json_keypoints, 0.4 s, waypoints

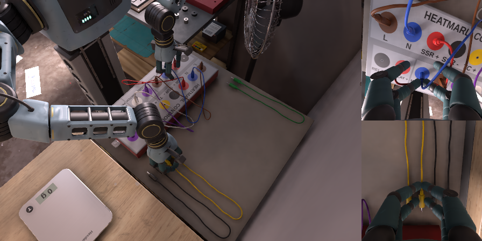R 533 -174 32, 21 0 -98, 0 -100 0, 0, tips 19 -6 131, 19 7 131, -19 12 131, -19 -12 132. L 314 84 74, 3 4 -100, 33 -94 -3, 44, tips 19 30 131, 19 -30 131, -19 -8 124, -19 9 124. Base. Camera 745 -327 751, -34 35 -87, 77 64 -4
{"right": {"points": [508.2, -173.7, 149.0, 533.5, -163.6, 31.7, 533.5, -183.6, 31.6], "thumb": [18.6, -6.2, 131.0], "index": [18.6, 6.5, 130.7], "middle": [-18.6, 12.0, 131.3], "ring": [-18.6, -12.2, 131.6]}, "left": {"points": [310.1, 79.3, 193.9, 324.9, 53.9, 73.3, 303.7, 114.2, 74.9], "thumb": [18.7, 29.9, 131.1], "index": [18.6, -30.2, 131.3], "middle": [-18.6, -7.6, 124.3], "ring": [-18.6, 8.9, 124.4]}, "base": [0.0, 0.0, 0.000]}

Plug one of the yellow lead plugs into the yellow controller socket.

{"right": {"points": [496.8, -165.9, 205.1, 535.2, -139.5, 94.1, 542.0, -158.3, 93.7], "thumb": [18.6, -3.3, 129.9], "index": [18.6, 2.2, 128.9], "middle": [-18.6, 6.1, 129.2], "ring": [-18.6, -5.6, 129.4]}, "left": {"points": [309.5, 79.1, 186.7, 325.2, 55.0, 66.0, 304.2, 114.6, 67.9], "thumb": [18.7, 29.5, 131.0], "index": [18.6, -29.9, 131.2], "middle": [-18.6, 8.9, 116.4], "ring": [-18.6, -7.6, 116.5]}}
